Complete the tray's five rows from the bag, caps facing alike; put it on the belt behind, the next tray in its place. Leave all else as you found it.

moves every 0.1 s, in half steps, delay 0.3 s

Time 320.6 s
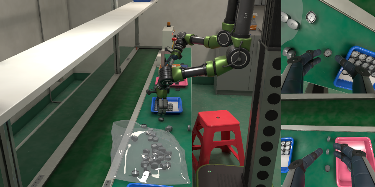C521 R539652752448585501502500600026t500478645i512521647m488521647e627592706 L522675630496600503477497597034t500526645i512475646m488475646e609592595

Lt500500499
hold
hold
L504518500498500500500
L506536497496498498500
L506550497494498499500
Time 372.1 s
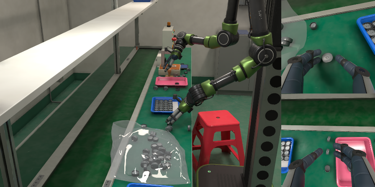C521 R539652752448585501502500600026t500478645i512521647m488521647e627592706 L535684617436576508532517593036t500527646i512474647m488474647e636589594

Li500505500
Lt500494500i500505500m500506500
Lt500497500i500502500m500502500
Lt500496499i500503499m500503499
Lt500493497i500505498m500506498
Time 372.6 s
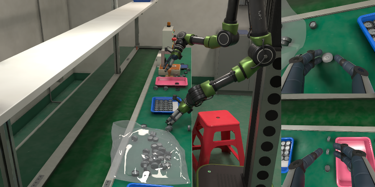C521 R539652752447585501502500600026t500478645i512521647m488521647e627592706 L535685617436577508532517593029t500524646i512478647m488477647e635589594

Lt500492497i500506498
Lt500495498i500504499
Lt500496499m500507498
hold
hold
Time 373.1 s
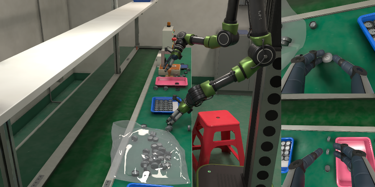C521 R539652752447585501502500600026t500478645i512521647m488521647e627592706 L535685617436577508532517593021t500519644i512484645m488478647e635589594

L506488499m500508498
L508474499t500495499
L510454499
L510440499i500501500
L508438499m500508498
L506446499t500494499m500509498
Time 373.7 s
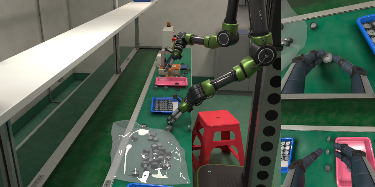C521 R539652752448585501502500600026t500478645i512521647m488521647e627592706 L535683617436577508532517593021t500520645i512485645m488479647e636589594

L504464498i500501500
Lt500494498i500501500m500510497
Lt500494498i500502500
Li500501500m500509497
hold
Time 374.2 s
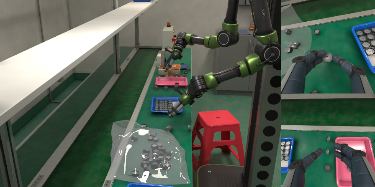C521 R539652752447585501502500600026t500478645i512521647m488521647e627592706 L536673617436577508532517593020t500519645i512486645m488478647e643587594

Lt500495499m500509498
L498500500490512499500t500496499i500499500m500508498
L492500503474534499500
L483498506453560498500t500496499
L477498509437582496500
L471498508425596495500i500499501
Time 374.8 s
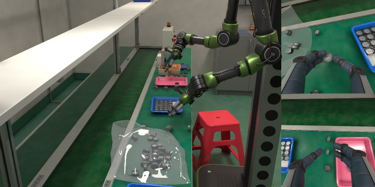C521 R539652752447585501502500600026t500478645i512521647m488521647e627592706 L536672617437577508535520592020t500519645i512486645m488478647e643587594

L471498508421604496500m500509498
L471498508423608495500
L471498508425610495500t500497499m500507498
L471498510427612495500
L471498510427612495500t500498499i500499500m500506498
